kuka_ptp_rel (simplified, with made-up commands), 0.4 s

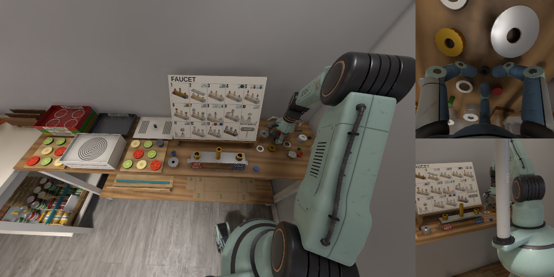R joints 27 42 93 5 41 -7, 459 -238 18, -4 3 -100, 92 -40 -5, 30, tips 0 -23 132, 20 12 132, -20 12 132. Torso joints 289. Base. Camera 42 202 689, 56 -7 -82, -12 -99 0

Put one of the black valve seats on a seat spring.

PTP_REL {A1 0.16, A2 1.51, A3 -0.35, A4 0.76, A5 -0.81, A6 -0.85}
GRIP(31.1)
